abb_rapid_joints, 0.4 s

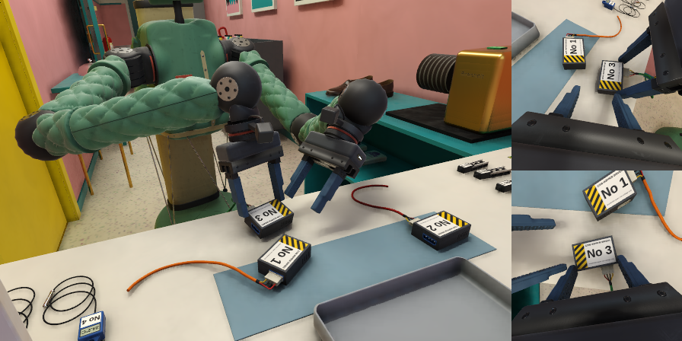R joints 79 33 -68 83 -112 92 -142, 964 -183 44, 26 4 -97, 12 -99 0, 74. L joints 63 1 -30 61 66 -88 133, 1006 -116 51, 8 -70 -71, -99 -11 1, 60. Torso joints 430. Camera 1402 -429 343, -80 43 -42, 50 86 -5
T_ROB_R: MoveAbsJ [78.6,33.4,-67.7,82.7,-111.6,91.9,-142.4], vmax, fine, tool0;
T_ROB_R: g_MoveTo 74.0;
T_ROB_L: MoveAbsJ [63.5,1.1,-29.8,61.3,65.9,-87.8,133.3], vmax, fine, tool0;
T_ROB_L: g_MoveTo 59.5;
Set_torso [430.4];

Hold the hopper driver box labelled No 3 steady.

T_ROB_R: g_MoveTo 64.2;
